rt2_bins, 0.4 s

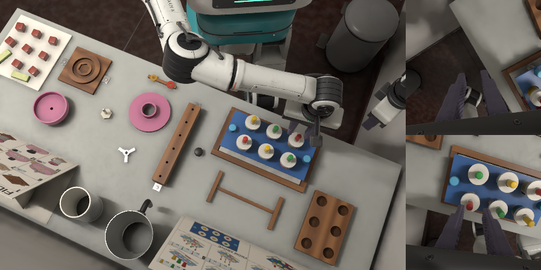R 423 114 153, 0 0 -100, -35 -94 0, 33. L 409 310 162, 0 0 -100, 64 -77 0, 28. Base. Camera 728 -158 1185, -29 1 -96, 7 100 -1

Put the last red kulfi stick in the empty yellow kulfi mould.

0 99 86 170 128 128 128 115 128 128 128 128 128 128 200 128 128 128
